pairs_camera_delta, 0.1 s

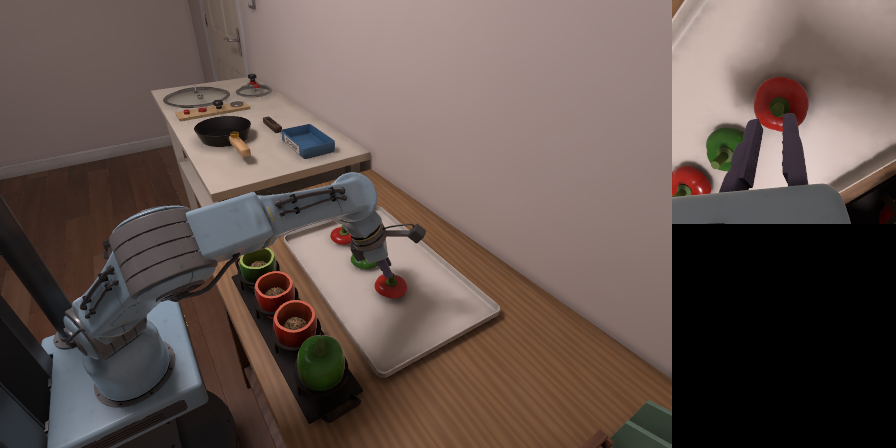R 107 97 753, 43 74 53, -3 59 -81, 23. Camera 587, 0 -81 -59

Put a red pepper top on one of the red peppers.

position x=+0 y=+3 z=+1
